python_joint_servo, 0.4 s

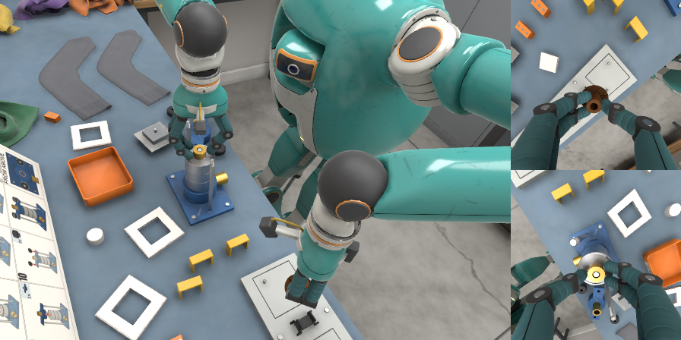R joints 119 23 -85 93 102 -79 112, 386 100 142, 0 0 -100, 95 -32 0, 24, tips 0 -21 145, 12 20 147, -12 19 146. L joints 63 111 -56 128 -80 71 -98, 335 398 122, 0 0 -100, -70 -71 0, 11, tips 0 14 144, 12 -14 146, -12 -14 146. Torso joints 448. Base. Camera 560 542 629, -38 -55 -75, -89 45 12
right.servo_j([2.069, 0.410, -1.489, 1.628, 1.780, -1.378, 1.946])
right.gripper.move(0.024)
right.move_thumb(0.000, -0.021, 0.145)
right.move_index(0.012, 0.020, 0.147)
right.move_middle(-0.012, 0.019, 0.146)
left.servo_j([1.096, 1.943, -0.975, 2.237, -1.393, 1.241, -1.707])
left.gripper.move(0.011)
left.move_thumb(0.000, 0.014, 0.144)
left.move_index(0.012, -0.014, 0.146)
left.move_middle(-0.012, -0.014, 0.146)
torso.move(0.448)
base.move(0.000, 0.000, 0.000)

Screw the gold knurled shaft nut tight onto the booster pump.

right.servo_j([2.018, 0.404, -1.445, 1.624, 1.743, -1.419, 1.051])
right.gripper.move(0.026)
right.move_thumb(0.000, -0.022, 0.145)
right.move_index(0.012, 0.021, 0.147)
right.move_middle(-0.012, 0.021, 0.146)
left.servo_j([1.091, 1.933, -0.979, 2.233, -1.400, 1.241, -1.705])
left.gripper.move(0.000)
left.move_thumb(0.000, -0.004, 0.135)
left.move_index(0.012, 0.003, 0.138)
left.move_middle(-0.012, 0.003, 0.139)
torso.move(0.450)
